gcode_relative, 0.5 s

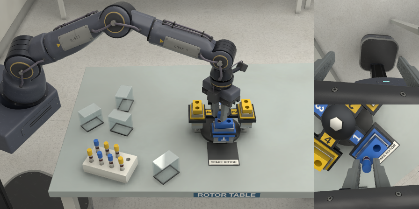R 233 -790 144, 0 0 -100, -34 -94 0, 21. L 434 186 362, 0 0 -100, 0 -100 0, 110. Base. Camera -719 -1106 1015, 67 38 -64, 45 -89 -5

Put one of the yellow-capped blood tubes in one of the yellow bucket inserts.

T1 G91 G1 X-4.8 Y5.2 Z34.7 A-0.1 B-0.6 C-0.5 S26.3
